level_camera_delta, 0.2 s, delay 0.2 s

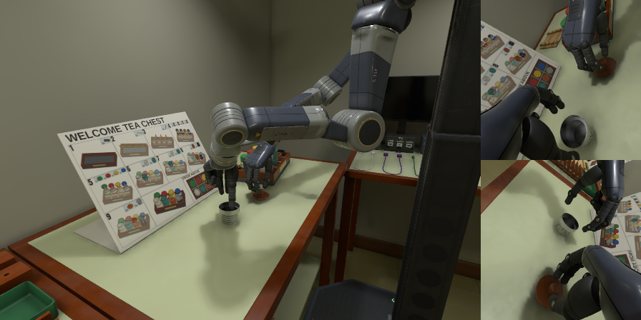R 56 329 754, 0 100 0, -70 0 -71, 24, tips 15 28 124, 24 67 125, 6 67 125, -10 40 66, -21 39 60. L -41 291 612, 0 100 0, 27 0 -96, 69, tips 15 -5 125, 24 -89 126, 6 -89 125, -10 -41 66, -22 -39 60. Base. Camera 368, -1 30 95, 100 3 0

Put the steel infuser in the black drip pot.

R500507500500500500488t500505500i500493500m500492500r500500501l499500500 L500500500500500500501t500500500i500500500m500500500r500500500l500500500 B500500500
